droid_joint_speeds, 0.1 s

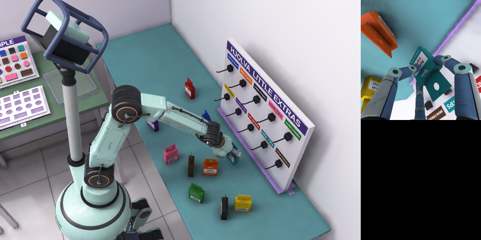R joints 18 9 111 30 28 -46, 504 -118 955, 45 5 -89, 89 8 45, 47, tips 0 -10 147, 38 18 148, -38 18 148. Torso joints 185. Base. Camera -35 -839 2231, 26 59 -76, 91 -42 -2

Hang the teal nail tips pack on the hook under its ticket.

[0.14, 0.33, -0.50, -0.07, 0.09, 0.29, 0.78, 0.000, 0.000, 0.000, 0.000, 0.000, 0.000, 0.000, 0.000, 0.000, 0.000, 0.000, 0.000, 0.00]
